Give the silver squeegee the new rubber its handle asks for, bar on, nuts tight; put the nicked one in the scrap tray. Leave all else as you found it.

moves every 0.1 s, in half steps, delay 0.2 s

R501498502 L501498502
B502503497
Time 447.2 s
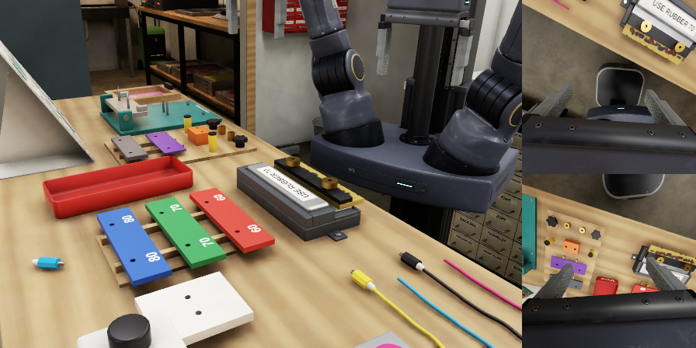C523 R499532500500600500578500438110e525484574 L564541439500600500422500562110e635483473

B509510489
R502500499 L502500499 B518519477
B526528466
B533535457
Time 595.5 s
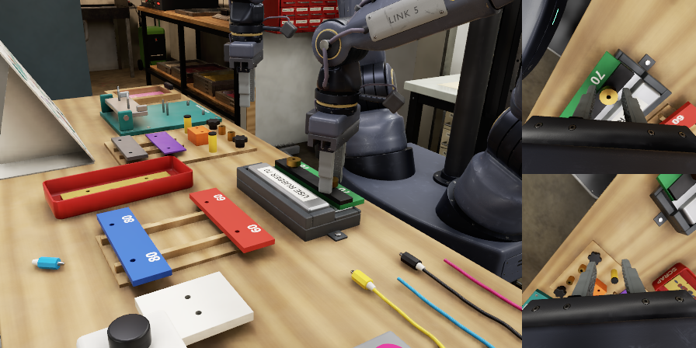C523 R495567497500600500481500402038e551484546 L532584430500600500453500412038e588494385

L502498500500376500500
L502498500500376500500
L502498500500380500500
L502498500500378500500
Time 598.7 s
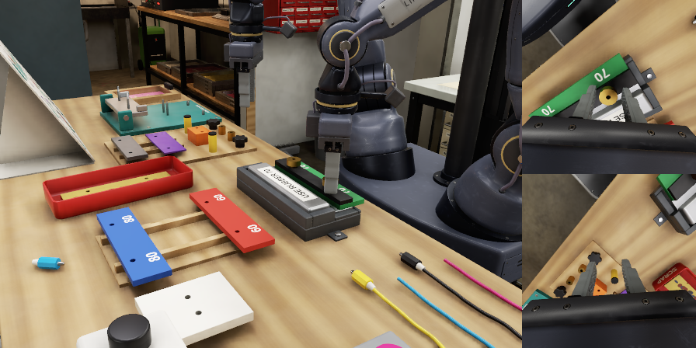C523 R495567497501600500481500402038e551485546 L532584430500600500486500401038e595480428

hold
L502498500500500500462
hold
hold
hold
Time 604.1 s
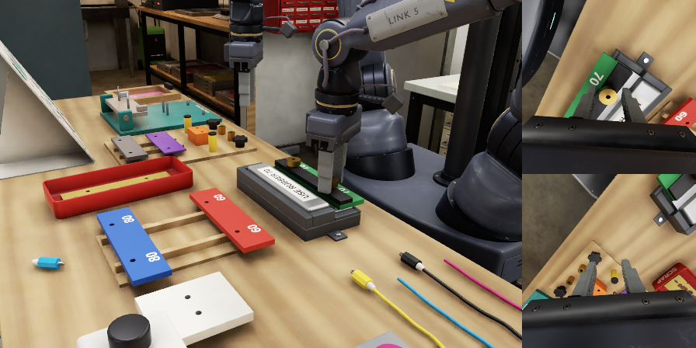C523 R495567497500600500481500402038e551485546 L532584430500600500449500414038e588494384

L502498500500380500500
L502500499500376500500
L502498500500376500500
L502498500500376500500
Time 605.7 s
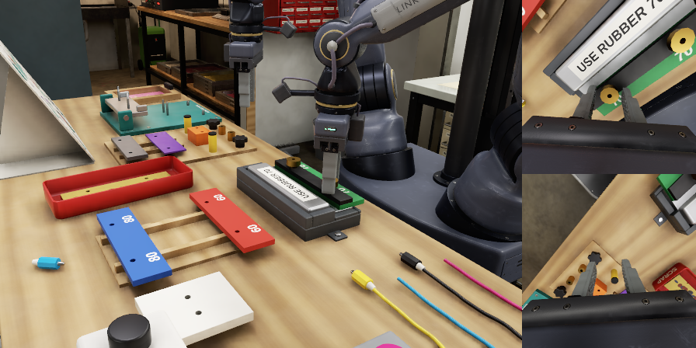C523 R495567497501600500481500402038e551485546 L532584430500600500517500599038e593484404

L502498500500378500500
L502498500500378500500
L502500500500376500500
L502500500500376500500
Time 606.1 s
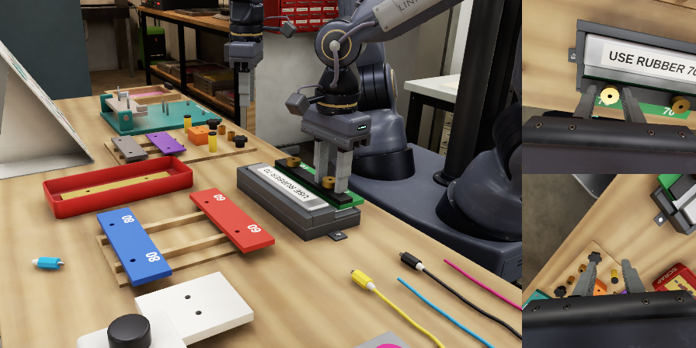C523 R495567497501600500481500402038e551485546 L531584430500600500434500575038e594483408

L502500500500378500500
L502498500500376500500
L504498499500374500500
L502498500500378500500
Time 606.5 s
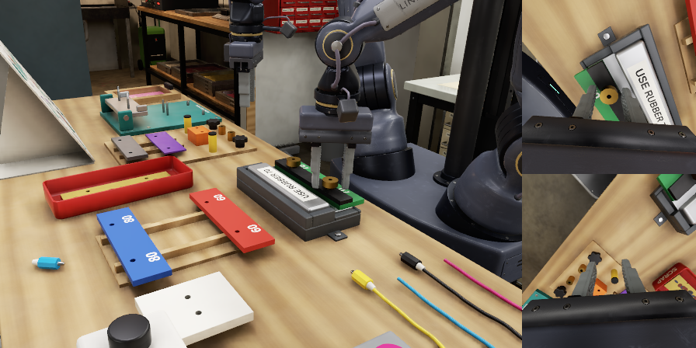C523 R495567497501600500481500402038e551485546 L531584430500600500400500494038e594482412

L502500500500378500500
L502500500500400500500
L502498500500428500500
L502498499500442500500
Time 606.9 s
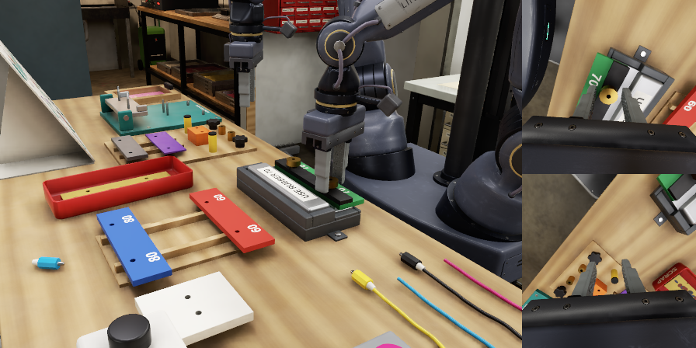C523 R495567497501600500481500402038e551485546 L531584430500600500441500419038e595481417

L504500499500448500500e502496550
L504500501500452500500e501496585
L501498502500470502500
L500498500e500500525
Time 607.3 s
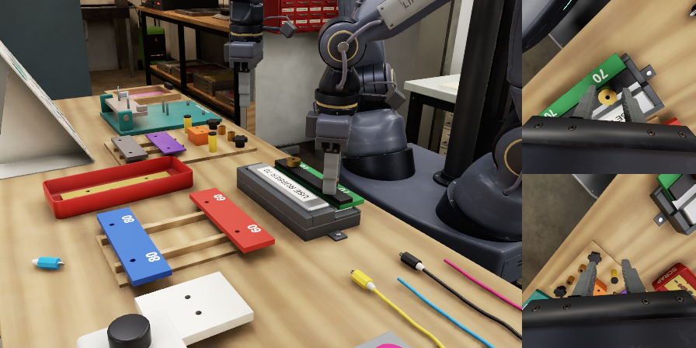C523 R495567497501600500481501402038e551485546 L532584430500600500480500402038e595480423

hold
hold
L502498499500500500462
hold
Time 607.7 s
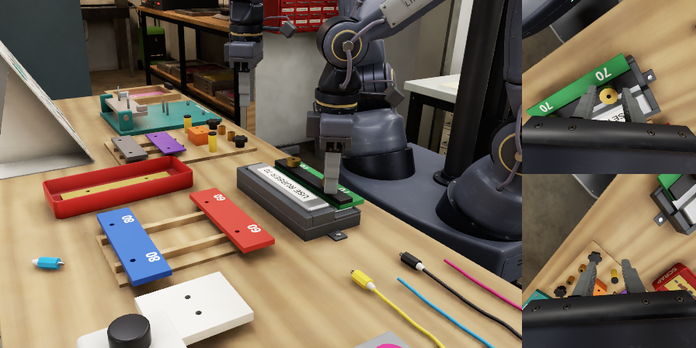C523 R495567497501600500481500402038e551484546 L531584430500600500489500401038e595480432

hold
hold
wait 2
L502500499500508500500
L502500499500550500500e500502502
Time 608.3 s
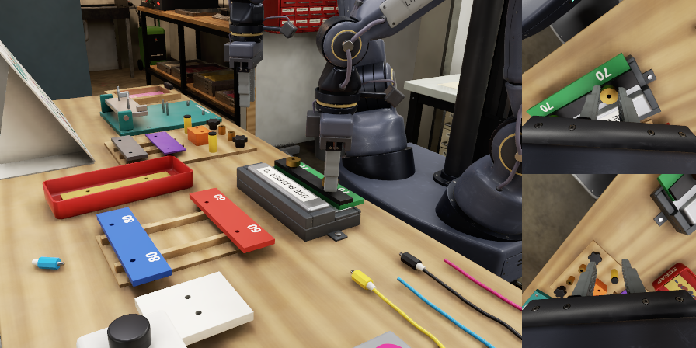C523 R495567498501600500481500402038e551484546 L531584430500600500489500401025e595480431

L502500499498594500500
L502500499500618500500
L502500499500622500500
L502500499500624500500
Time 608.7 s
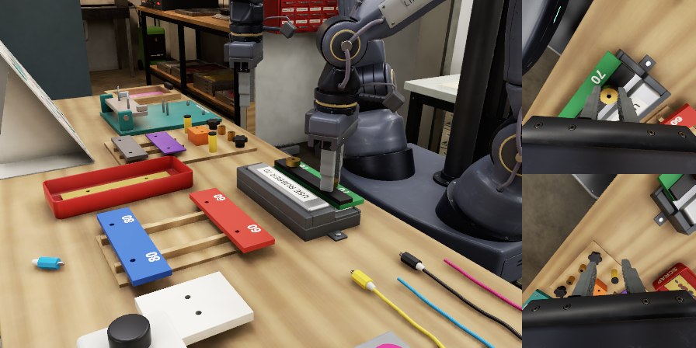C523 R495567498501600500481500402038e551485546 L531584430500600500447500415024e595480430

L502500499500622500500
L502500499500622500500
L502500499500624500500
L502500499500624500500
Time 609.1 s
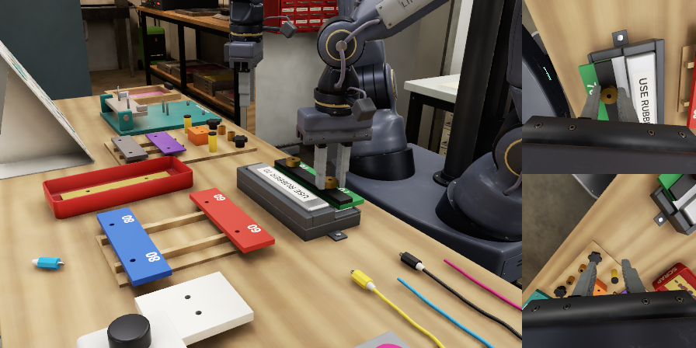C523 R495567498500600500481500402038e551485546 L531584430500600500401500489024e595480423

L502500499502624500500
L502500499502622500500
L502500499500624500500
L502500499500624500500
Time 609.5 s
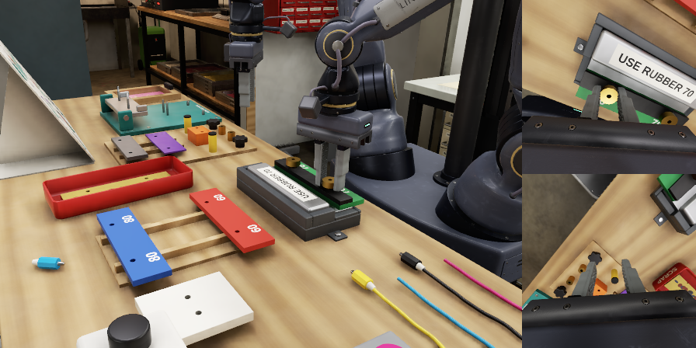C523 R495567498500600500481500402038e551485546 L531584430500600500429500571024e594481416

L502500499500624500500
L502500499500624500500
L503500497502622500500
L503500497502622500500
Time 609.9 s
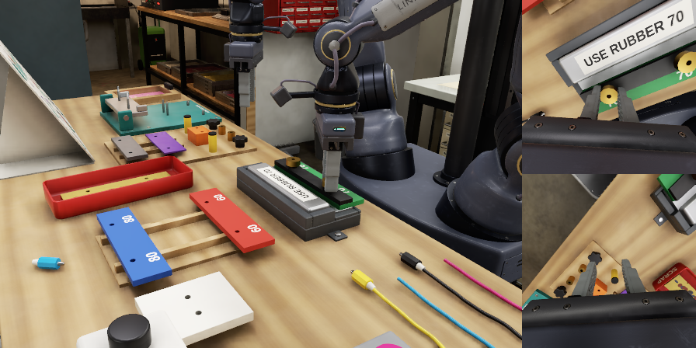C523 R495567498500600500481500402038e551485546 L531584430500600500513500599024e593482411

L503500497500622500500
L503500497500624500500e500504485
L503500497500624500500
L503500497500624500500
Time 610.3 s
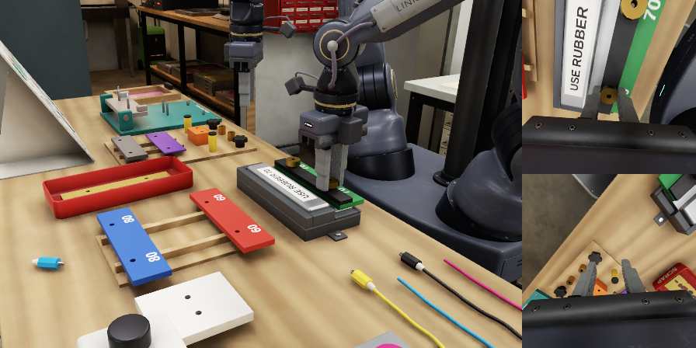C523 R495567498501600500481500402038e551485546 L531584430500600500585500553024e593483406

L503500497500622500500
L503500497500620500500
L503500497500622500500
L503500497500624500500
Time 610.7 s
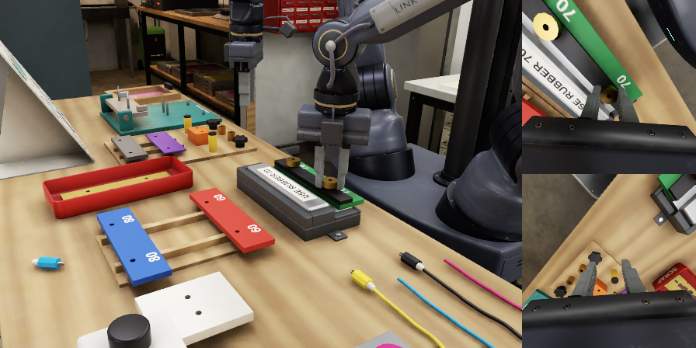C523 R495567498500600500481500402038e551485546 L531584430500600500594500467024e592485403

L503500497500624500500
L503500497502622500500
L502500499502614500500
L502500499500574500500
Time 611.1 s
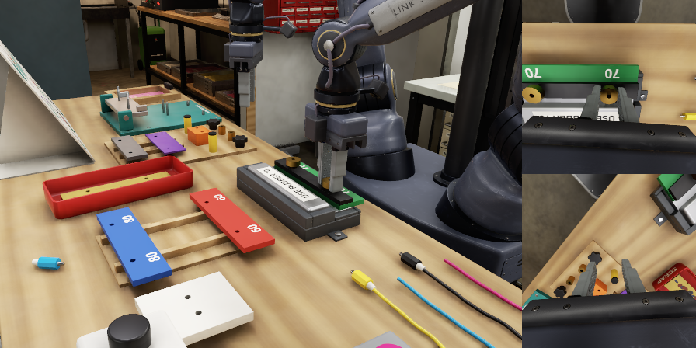C523 R495567498500600500481500402038e551485546 L531584430500600500533500406024e591486398

L502500499500530500500
hold
hold
L502500499500498500514
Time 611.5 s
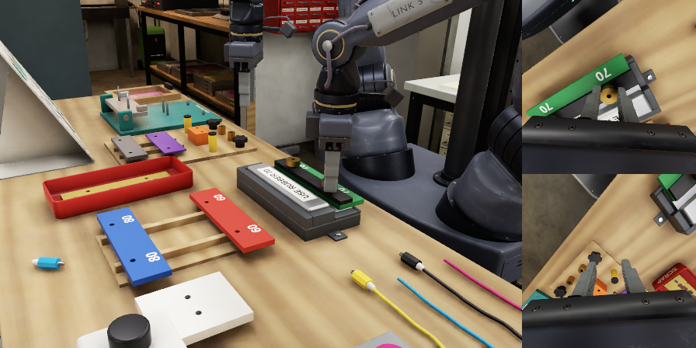C523 R495567497500600500481500402038e551485546 L531584430500600500489500401024e590488395

hold
hold
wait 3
L502498500500492500500
L502498500500450500500
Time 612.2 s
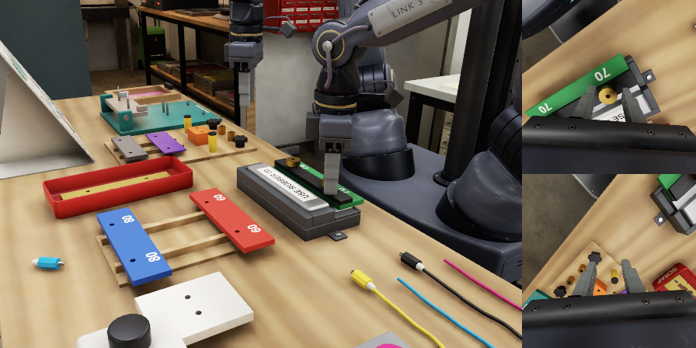C523 R495567497501600500481500402038e551485546 L531584430500600500489500401038e590488395

L502498500500404500500
L502500500500382500500
L502500500500376500500
L502498500500378500500
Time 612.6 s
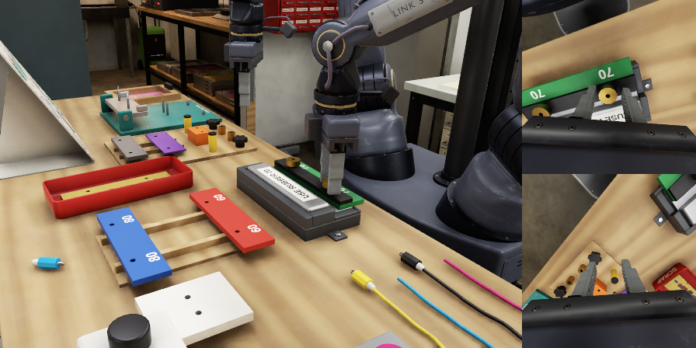C523 R495567497500600500481500402038e551485546 L531584430500600500523500403038e591487397

L502498500500376500500
L502498500498376500500
L502500500498378500500
L502498500500376500500
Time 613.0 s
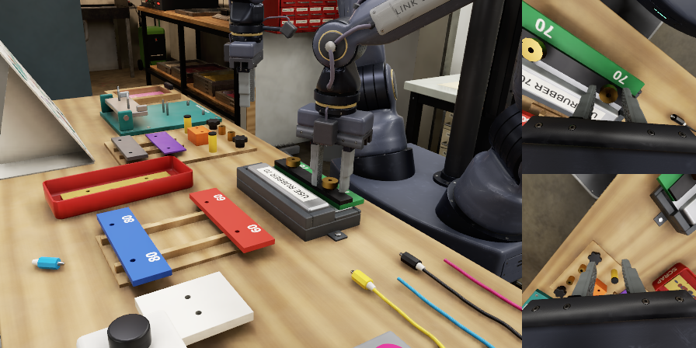C523 R495567497500600500481500402038e551485546 L531584430500600500591500458038e592485401

L502498500500378500500
L502498500500378500500
L502500500500378500500
L504500499500376500500
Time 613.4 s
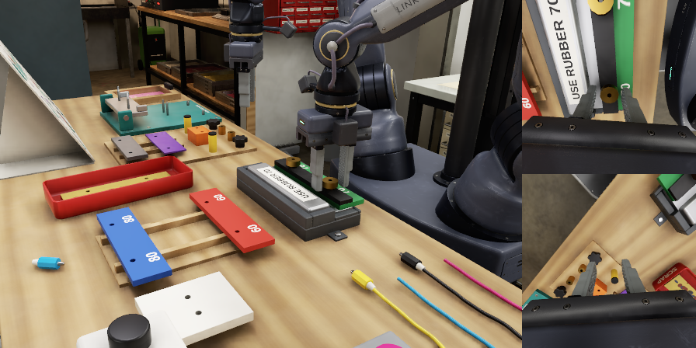C523 R495567497501600500481500402038e551485546 L531584430500600500589500545038e593484405

L504500501500376500500
L502498500500376500500
L502498500500376500500
L502498499500378500500
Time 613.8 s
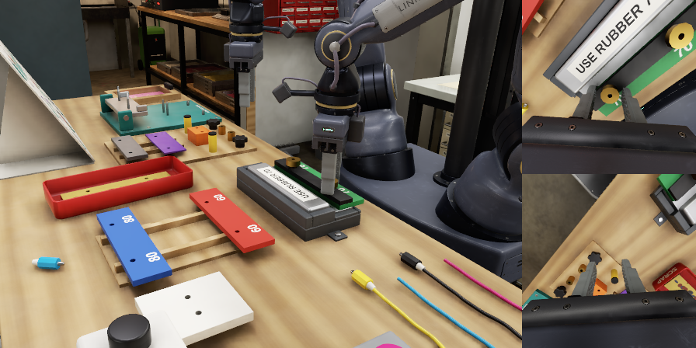C523 R495567497501600500481500402038e551485546 L531584430500600500521500598038e594482409

L502500500500376500500
L502500500500378500500
L502498500500376500500e500494531
L502498500500380500500
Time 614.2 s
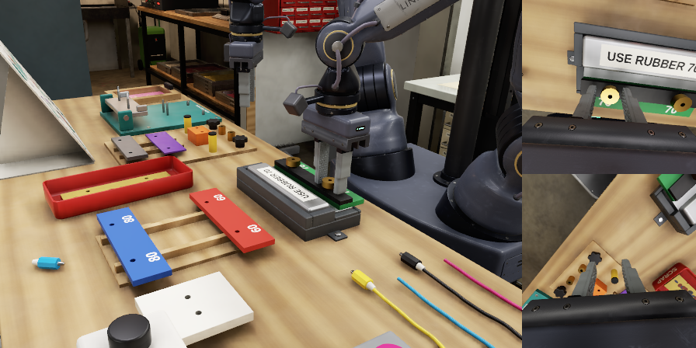C523 R495567497501600500481500402038e551485546 L531584430500600500446500584038e594481414

L502498500500378500500
L502500499500378500500
L502500500500376500500
L502500500500376500500
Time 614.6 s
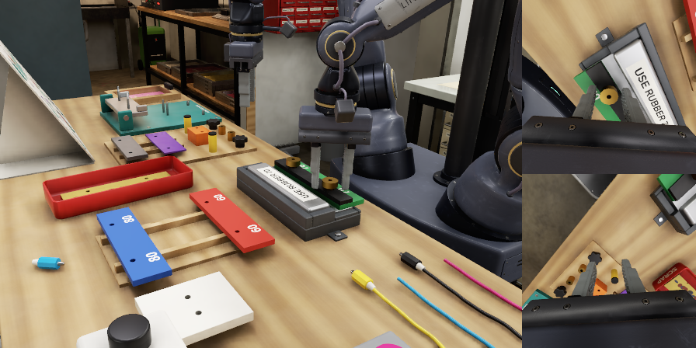C523 R495567497501600500481500402038e551485546 L531584430500600500400500499038e594480420

L502498500500378500500
L502498500500378500500
L502500499500386500500e499502568
L502498499500428500500
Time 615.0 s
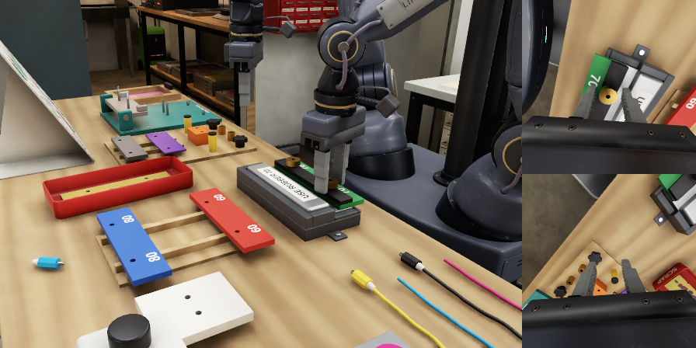C523 R495567497501600500481500402038e551485546 L531584430500600500439500421038e595480427

L502498500500474502500
hold
hold
L502498500500502500462
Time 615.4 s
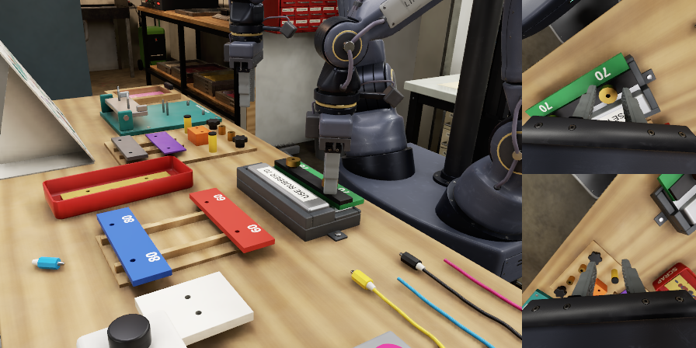C523 R495567498501600500481500402038e551485546 L531584430500600500490500401038e595480436

hold
hold
hold
hold
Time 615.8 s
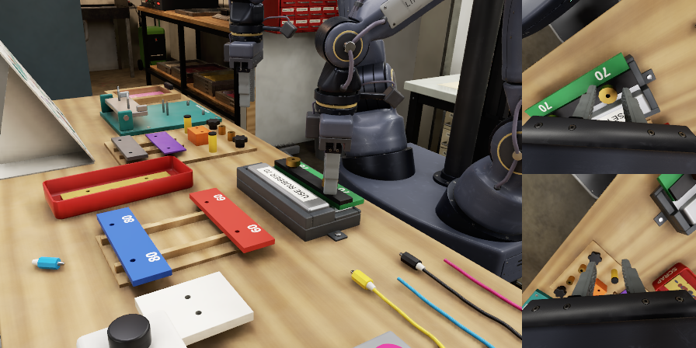C523 R495567497501600500481500402038e551485546 L531584430500600500489500401033e595480436

hold
L503500497498508500500e499502510
L502500499498550500500e499500506
L502500499498594500500
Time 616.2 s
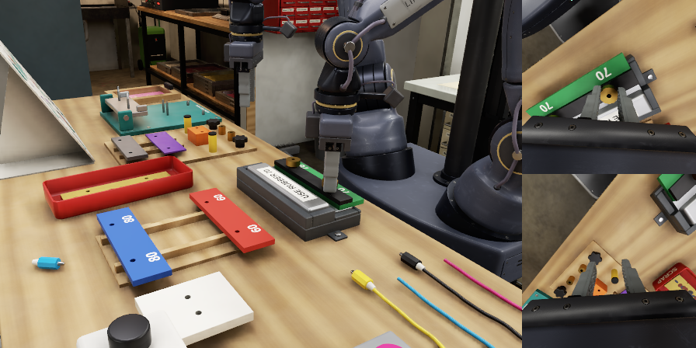C523 R495567498501600500481500402038e551485546 L531584430500600500489500401024e595480436

L502500499500620500500
L502500499500624500500
L502500499500624500500
L502500499500622500500
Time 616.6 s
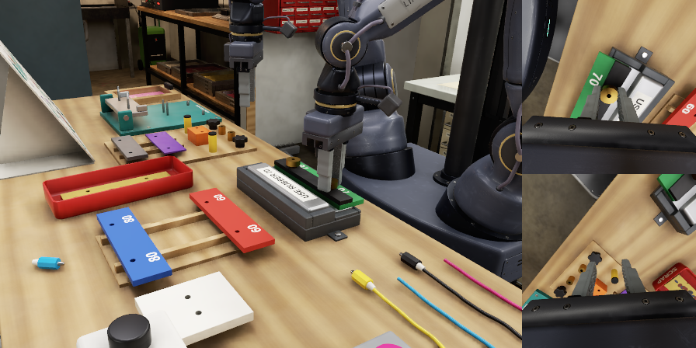C523 R495567498500600500481500402038e551484546 L531584430500600500429500430024e595480432

L502500499500622500500
L502500499500622500500
L502500499500622500500
L502500499500622500500
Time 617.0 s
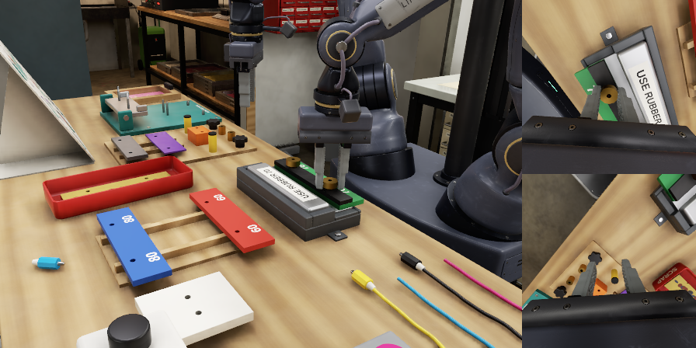C523 R495567498500600500481500402038e551484546 L531584430500600500401500513024e594480423

L502500499500622500500
L502500499502624500500
L502500499502622500500
L502500499500622500500
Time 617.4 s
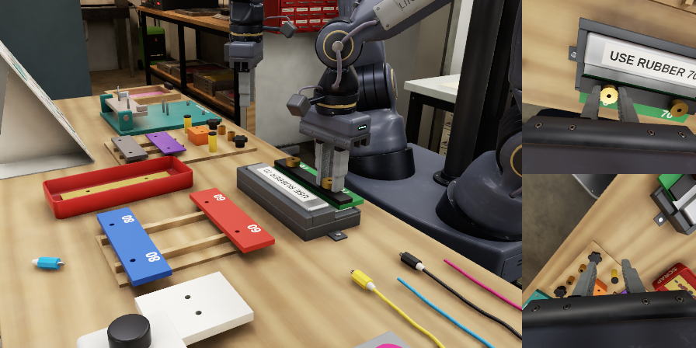C523 R495567498500600500481500402038e551484546 L531584430500600500447500585024e594481417

L502500499500622502500
L502500499502626500500
L502500499502624500500
L502500499500624500500
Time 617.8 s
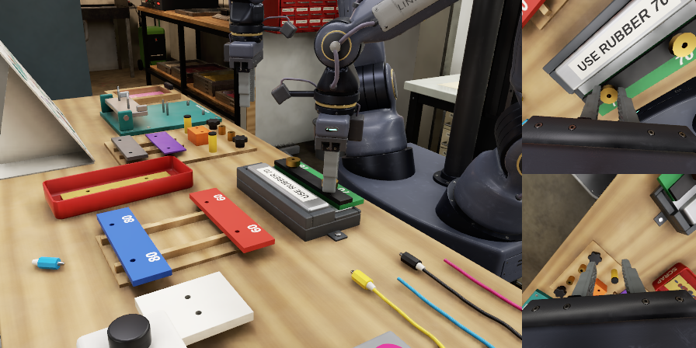C523 R495567498500600500481500402038e551484546 L531584430500600500533500594024e593482411

L502500499500624500500
L502500499500622500500
L502500499500624500500
L502500499500622500500e500506485
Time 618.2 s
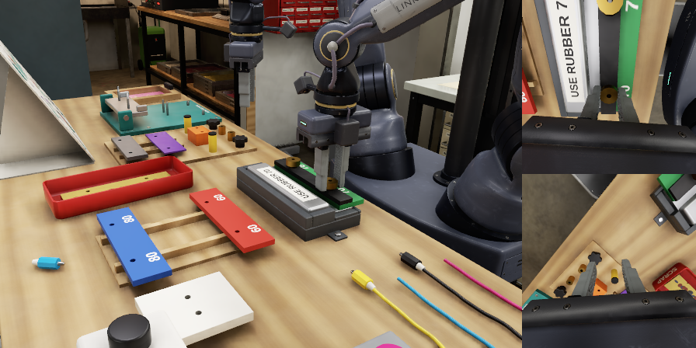C523 R495567497500600500481500402038e551484546 L531584430500600500595500532024e593483407

L502500499500624500500
L504500499500622500500
L504500499500626500500
L504500499500624500500
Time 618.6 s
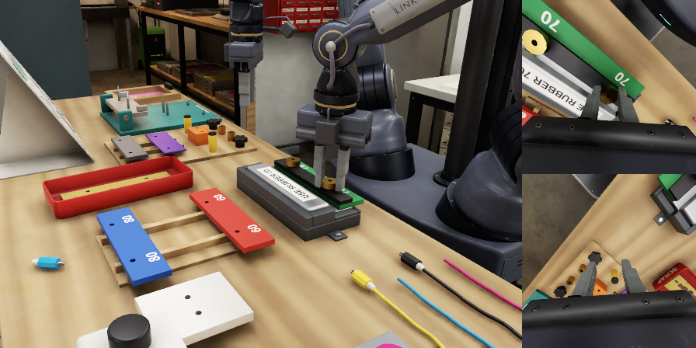C523 R495567498501600500481500402038e551485546 L531584430500600500585500447024e592485403

L504500499500622500500
L504500499500618500500
L504500499500578500500
L504500499500534500500
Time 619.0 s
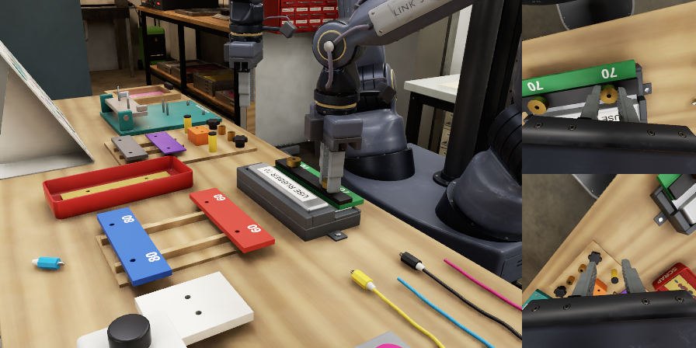C523 R495567498500600500481500402038e551485546 L531584430500600500514500401024e591486398

L502500499500510500500
hold
hold
L502500499500530500500
